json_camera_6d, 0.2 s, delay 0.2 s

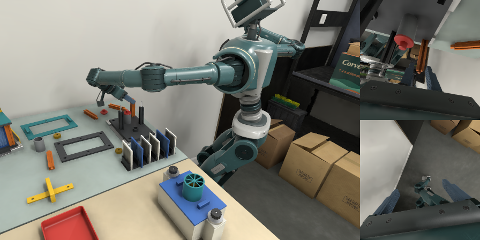R 409 -391 1578, -11 86 49, 97 20 -14, 110. L -234 -95 1138, 53 38 76, -61 -44 65, 30. Base. Camera 613, 11 -86 -49
{"right": {"position": [0.409, -0.391, 1.578], "rotation": [0.224, -0.464, 0.857, 0.969, 0.201, -0.144], "gripper": 0.110}, "left": {"position": [-0.234, -0.095, 1.138], "rotation": [-0.580, 0.814, 0.005, -0.615, -0.443, 0.653], "gripper": 0.030}, "base": [0.000, 0.000, 0.000]}

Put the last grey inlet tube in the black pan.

{"right": {"position": [0.409, -0.390, 1.578], "rotation": [0.224, -0.464, 0.857, 0.969, 0.201, -0.144], "gripper": 0.110}, "left": {"position": [-0.244, -0.116, 1.088], "rotation": [-0.659, 0.744, -0.112, -0.614, -0.446, 0.651], "gripper": 0.030}, "base": [0.000, 0.000, 0.000]}
